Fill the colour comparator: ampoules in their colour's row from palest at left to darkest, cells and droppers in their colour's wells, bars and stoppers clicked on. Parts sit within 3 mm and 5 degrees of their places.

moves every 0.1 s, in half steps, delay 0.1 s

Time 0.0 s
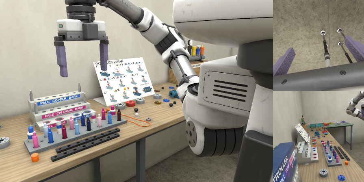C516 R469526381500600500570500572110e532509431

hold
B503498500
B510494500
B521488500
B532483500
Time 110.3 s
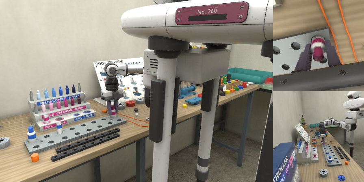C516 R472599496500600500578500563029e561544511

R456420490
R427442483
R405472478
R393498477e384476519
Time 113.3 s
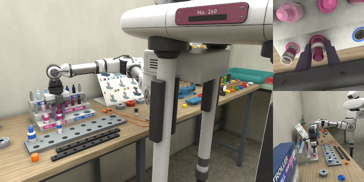C516 R407602481500600500578500563029e492541511

hold
R500500500500500500513
hold
hold
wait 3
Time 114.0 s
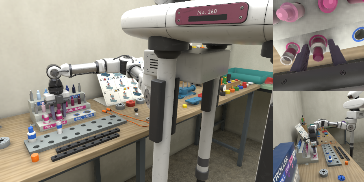C516 R407602481500600500578500563042e492541511

R500484500
R500458500
R503428494
R507410482
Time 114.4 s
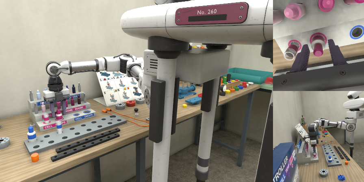C516 R407595480500600500578500563042e492538510

R517418455500500500496
R527450425
R535488404
R537512398
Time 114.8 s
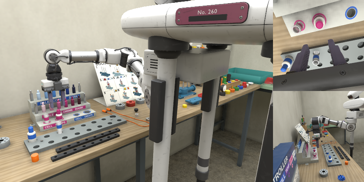C516 R411584467500600500578500563038e492531508

R535520410
R529518429
R517512455
R507506479
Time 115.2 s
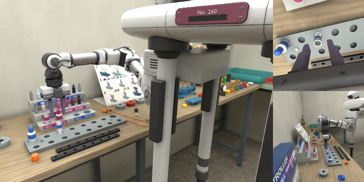C516 R417587452500600500578500563038e489530507

hold
hold
hold
hold
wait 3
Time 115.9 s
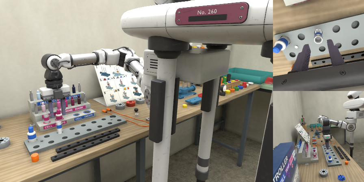C516 R417587452500600500578500563038e489530507

R499518501
R501538501
R501550501
R500548500
R500542500
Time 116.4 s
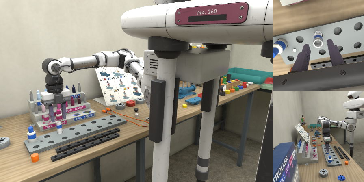C516 R417595452500600500578500563038e488534508

R500534500
R500520500
hold
hold
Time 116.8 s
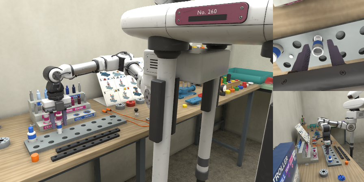C516 R417600452500600500578500563038e488536508

R500500500500500500480
hold
hold
hold
hold
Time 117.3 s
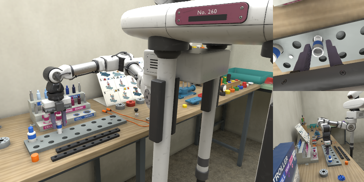C516 R417600452500600500578500563021e488536508

hold
hold
R500498500500500500496
hold
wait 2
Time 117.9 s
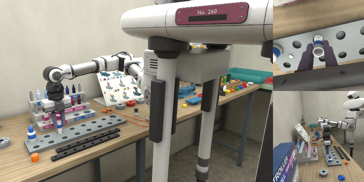C516 R417600452500600500578500563021e488536508

R500474500
R500444506
R504420524
R507418547
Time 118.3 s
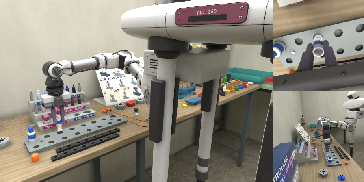C516 R417591454500600500578500563021e490532508

R512442575
R515472598
R516498610
R515508612
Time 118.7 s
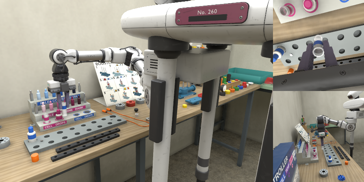C516 R420583472500600500578500563021e501531512

R516516608
R516522605
R512532584
R508536557
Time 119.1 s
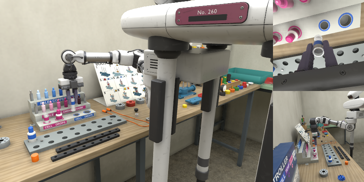C516 R423588492500600499578500563021e510536515

R504530527
R501520507
hold
hold
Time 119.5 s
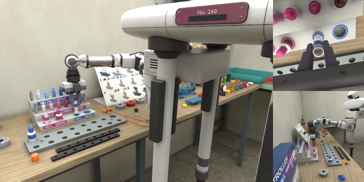C516 R424592495500600500578500563021e512538516

R500500500
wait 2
R500508500
R500516500501500499500
R500522500
R500522500
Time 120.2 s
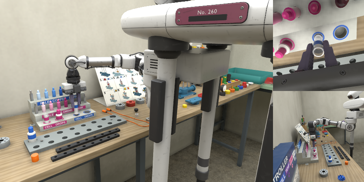C516 R424594495501600500578499563021e511539516

R500526500
R500530500
R500522500
hold
